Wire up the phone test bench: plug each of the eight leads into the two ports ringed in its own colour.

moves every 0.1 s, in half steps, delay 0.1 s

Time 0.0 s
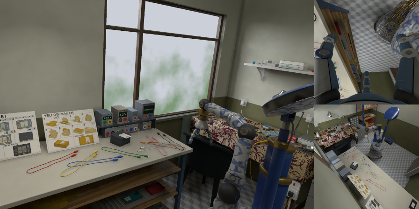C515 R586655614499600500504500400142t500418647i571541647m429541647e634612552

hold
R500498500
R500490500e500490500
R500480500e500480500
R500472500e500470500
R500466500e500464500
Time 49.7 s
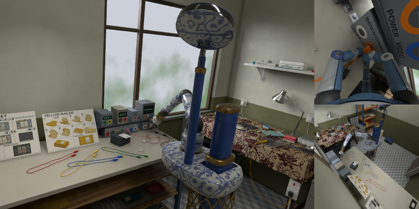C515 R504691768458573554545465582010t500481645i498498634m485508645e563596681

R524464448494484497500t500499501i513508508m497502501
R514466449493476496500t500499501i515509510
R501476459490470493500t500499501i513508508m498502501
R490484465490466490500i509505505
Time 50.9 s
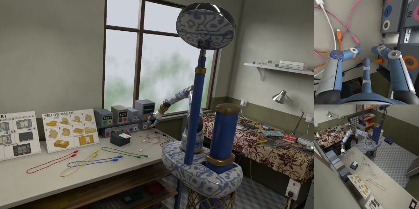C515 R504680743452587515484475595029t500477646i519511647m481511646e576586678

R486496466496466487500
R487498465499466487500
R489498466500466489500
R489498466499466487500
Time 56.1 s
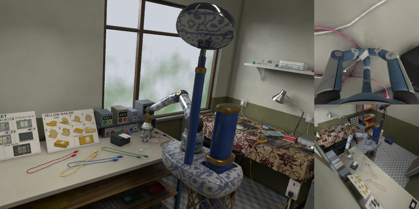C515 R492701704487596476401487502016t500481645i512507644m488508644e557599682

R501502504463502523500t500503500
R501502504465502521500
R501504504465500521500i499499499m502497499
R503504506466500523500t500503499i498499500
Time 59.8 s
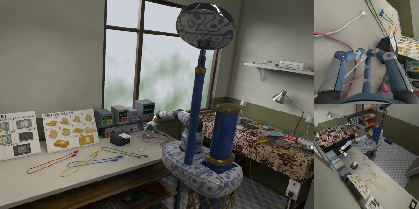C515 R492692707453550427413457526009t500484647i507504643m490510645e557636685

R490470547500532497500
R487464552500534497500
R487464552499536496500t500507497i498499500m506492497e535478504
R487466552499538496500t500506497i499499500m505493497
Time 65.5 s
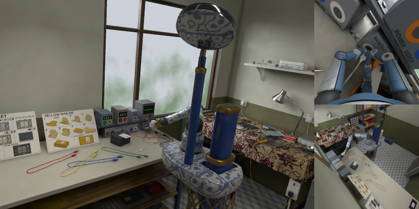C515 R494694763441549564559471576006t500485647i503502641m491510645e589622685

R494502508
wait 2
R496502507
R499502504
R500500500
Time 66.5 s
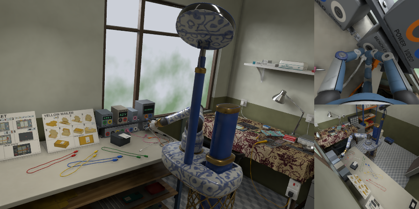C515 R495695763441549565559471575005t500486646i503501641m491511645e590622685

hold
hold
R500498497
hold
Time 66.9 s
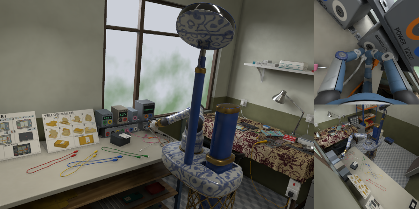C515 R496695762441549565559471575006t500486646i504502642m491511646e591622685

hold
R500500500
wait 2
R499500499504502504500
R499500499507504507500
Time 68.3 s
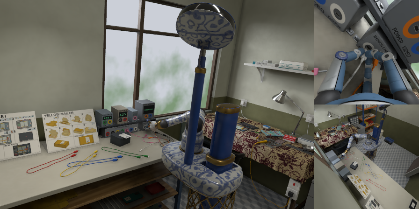C515 R495694762442542570564470571006t500486646i503502642m491511646e594630684

R496498507
R497498506
R497500506
R496500507t500512494i495498497m512488492
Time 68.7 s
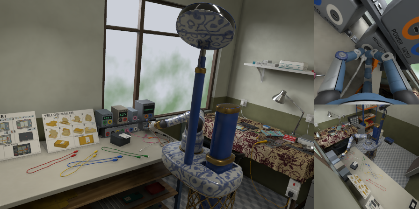C515 R495694763443541571565470570005t500486646i503501642m491511646e593630684

Rt500513494i494497496m513487491
Rt500514493i492496495m515486490
hold
hold
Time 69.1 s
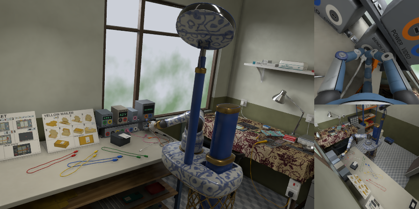C515 R494694763443541571565470570005t500486646i503501641m491511646e592630684

R497500506503498500500t500517491i490495493m517484487
R496502507504496499500i489494492m518484486
R497502508506494500500
R497502508506494500500
hold
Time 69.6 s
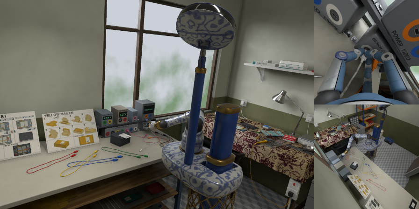C515 R494694763442540571564469570005t500486646i503501641m491511646e593632684

R496500507
R494500506500506500500
R494502506500512500500
R493502504501514499500
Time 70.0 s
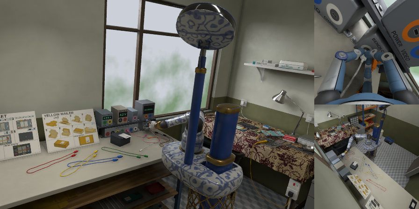C515 R494694764441539571563467570004t500486646i503501641m491511646e593632684

R493502504500512500500
hold
R497500506500500500500
R499500507501496499500
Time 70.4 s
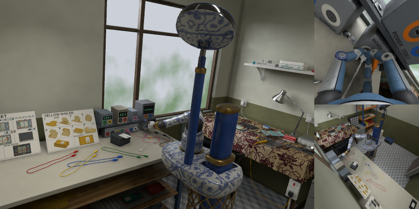C515 R493694764447539575568468565004t500486646i503501641m491511646e590632684

R500502506501492499500
R500502506
hold
hold
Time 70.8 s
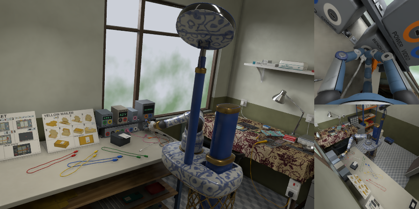C515 R493694764444539573566467568004t500486646i503501641m491511646e591632684

R497500506t500523486i483490486m525480479
Rt500525485i481490484m526479477
R496500507
R497502508m526479477
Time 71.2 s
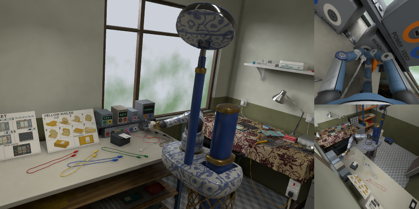C515 R493694764444539573566467568004t500486646i502501641m492511645e591632684

R496502510
hold
R496502510
R496502510
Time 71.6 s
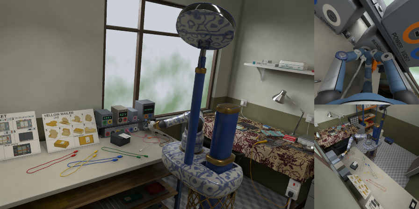C515 R493694764444539573565467568004t500487646i502501641m492511645e591632684

R496502510
R494502511
hold
R494502511
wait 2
R499504507t500522487i485491488m524482481
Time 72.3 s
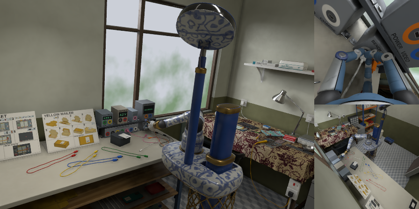C515 R493694765444539573565467568003t500486646i502501640m492511645e590631684

R501502501t500510494i498499497m511490491
R501502501t500495499i513508504m494500499
R501500501t500490501i518511506m487501502
R507496493t500489501i520512506m485501502
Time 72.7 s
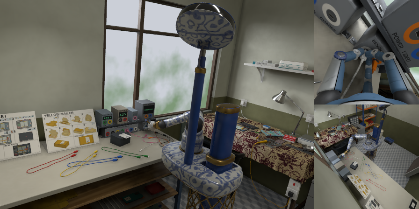C515 R493694765444539573565467568010t500484645i507504642m491512644e590632684

R514492483t500495501i509505503m488500502
R518486479i505502501m491501501
R518482479i500500501
R523470475m499500500
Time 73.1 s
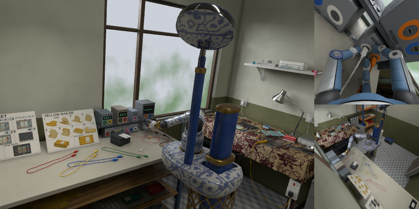C515 R496692761444539573566467568033t500476647i521512646m477512647e594630684

R524456467t500503500i498499500m503500500
R523446472i497499500m505499500
R514446483i498499500m505499500
R506454492t500502499i496498499m504499499
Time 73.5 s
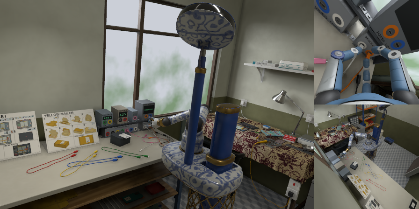C515 R501682755444539573566467568029t500479647i519511647m479512647e600621682

R503468497t500499500i500499500m503499500
R500484500t500499500
hold
hold
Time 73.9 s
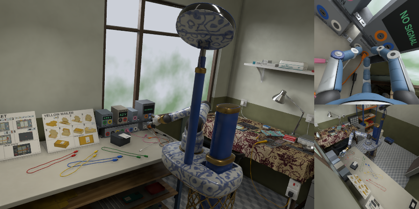C515 R501677754444539573566467568026t500479646i518510647m482511647e602614681

hold
B500499500
B500492500
B500480500
B500469499
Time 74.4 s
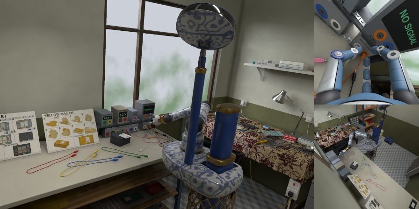C515 R502677756444539573565466568026t500479646i518510647m482510647e602614681

B500466499
B500472500
R499498499 B500485500
hold
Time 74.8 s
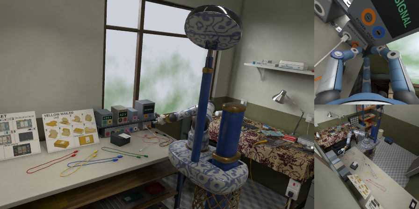C515 R513677764444539573566467568026t500479646i518510647m482510647e613614689

hold
hold
hold
hold
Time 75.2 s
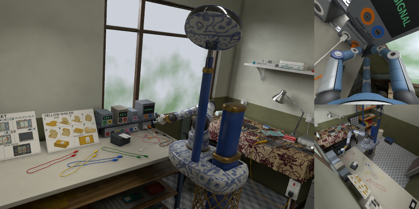C515 R513677764444539573566467568026t500479646i518510647m482510647e613614690

R500500497497496497500
R500500494492490494500
R497500492487484490500
R496500487483480486500
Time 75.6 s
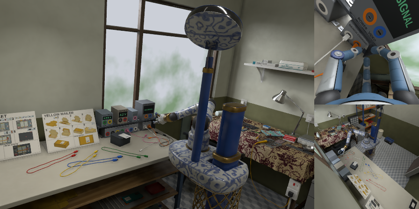C515 R513677763442543569561468572026t500479646i518510647m482510647e613611690

R497500486482478482500
R497498483480476480500
R496498484479474479500
R496498484480474477500
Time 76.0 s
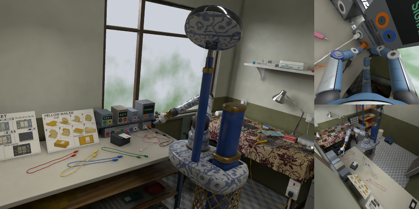C515 R512678759438559551543471585026t500479646i518510647m482510647e605596688

R494498486482474476500
R494498486483474477500
R494500483484474476500
R496502482487472476500
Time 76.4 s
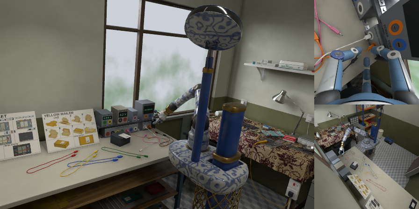C515 R511678755441575531521477595026t500479646i518510647m482510647e589583685

R494500480490470479500
R493502476493468482500
R493502473497466486500
R491502472499464490500
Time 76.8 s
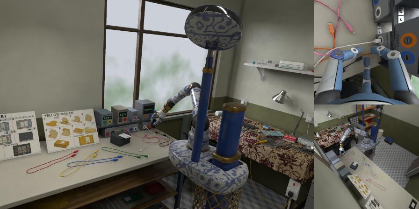C515 R510678750448584513496482598026t500479646i518510647m482511647e579581684

R493502473500464494500
R491502472501464499500
R491502472503464500500
R493502473503464500500
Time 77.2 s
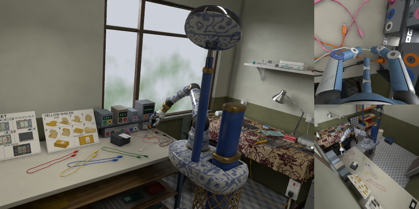C515 R508679744450586501470481593026t500479646i518510647m482511647e578583685

R493502473503464497500
R493504473504464493500
R490504473504464490500
R491502475506466486500
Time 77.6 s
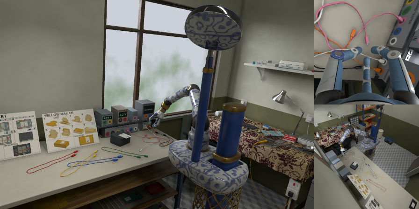C515 R506680738454588490445480581026t500479646i518510647m482511647e577585686

R493502476507470482500
R491504477507472479500
R491506477510472476500
R493504479511474475500
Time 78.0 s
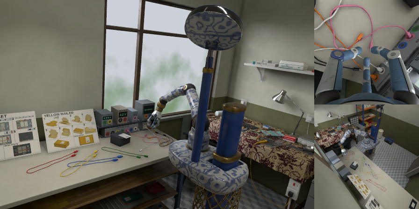C515 R505681732470594486426486566026t500479646i518510647m482511647e569585685

R493502479513476476500
R493502482514476477500
R493504479516476479500
R493508479516476479500
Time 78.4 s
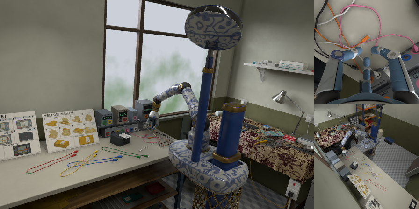C515 R504682728489599492413494549026t500479646i518510647m482510647e560582681

R494518483513480482500
R496530487511486486500
R500536492507492493500
R499532496503496497500
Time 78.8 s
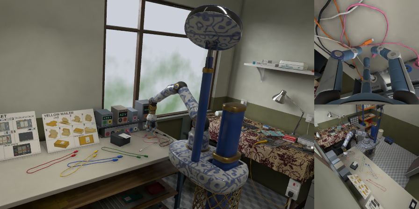C515 R503687725501600501407500537026t500479646i518510647m482511647e552581677

R500520500
R500506500
hold
hold
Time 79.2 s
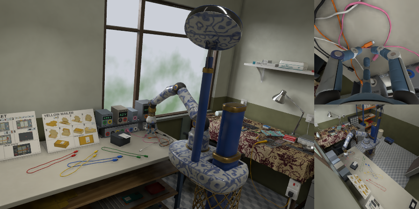C515 R503690725501600501407501537026t500479646i518510647m482511647e550583677

hold
R493508493500502500500
R484516484500504500500
R479520479500504500500
R477522477500504500500
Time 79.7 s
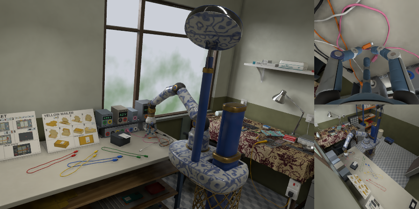C515 R502692723501600501407501538026t500479646i518510647m482511647e549583677

R480524480500504500500
R482524482500504500500
R487522487
R493520493500502500500
